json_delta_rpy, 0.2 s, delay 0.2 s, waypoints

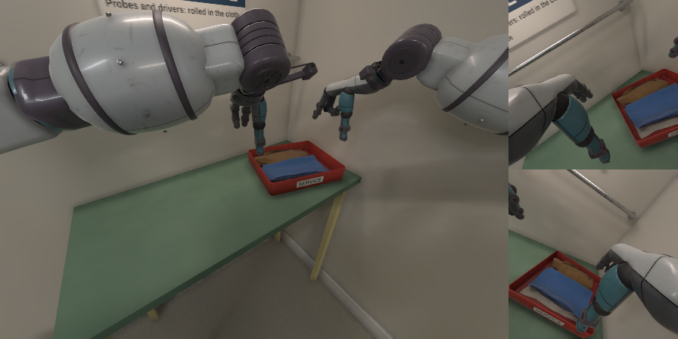R 759 -427 232, 17 5 -98, 98 9 17, 83, tips 21 -13 152, 22 127 154, 8 54 93. L 740 -159 235, 19 -8 -98, -98 -9 -18, 119, tips 21 14 152, 30 -130 153, 6 -130 154. Base. Head -17 33. Camera 265 -26 438, 80 -25 -54, -29 -96 0

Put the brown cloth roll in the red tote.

{"right": {"position": {"x": -5.0, "y": 1.9, "z": 1.7}, "rotation": {"roll": 0.1, "pitch": 0.3, "yaw": 0.0}, "thumb": {"thumb_x": 0.1, "thumb_y": -0.1, "thumb_z": 0.3}, "index": {"index_x": 0.0, "index_y": 3.0, "index_z": -1.1}, "middle": {"middle_x": 0.0, "middle_y": 0.5, "middle_z": 0.0}}, "left": {"position": {"x": -5.0, "y": 3.2, "z": 1.2}, "rotation": {"roll": 0.2, "pitch": 0.4, "yaw": 0.1}, "thumb": {"thumb_x": 0.0, "thumb_y": -0.3, "thumb_z": 0.4}, "index": {"index_x": -0.1, "index_y": 0.1, "index_z": 0.1}, "middle": {"middle_x": 0.1, "middle_y": 0.4, "middle_z": -0.1}}, "base": {"forward": 0.0, "left": 0.1, "turn_left": 0.0}}
